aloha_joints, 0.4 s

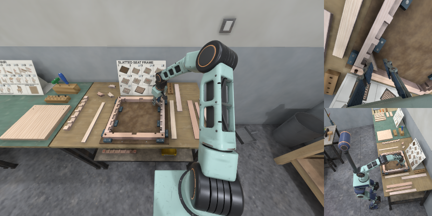R joints 10 52 35 90 -34 34 -8, 620 180 58, 20 18 -96, -70 71 -1, 39. Torso joints 355. Base. Head 0 49. Camera -3 135 688, 66 0 -75, 0 -100 0
[0.171, 0.900, 0.607, 1.574, -0.596, 0.599, -0.132, 0.28, 0.355, 0.000, 0.000, 0.000, -0.001, 0.851]

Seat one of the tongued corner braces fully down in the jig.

[0.190, 0.869, 0.634, 1.573, -0.570, 0.639, -0.151, 0.28, 0.355, 0.000, 0.000, 0.000, -0.001, 0.849]
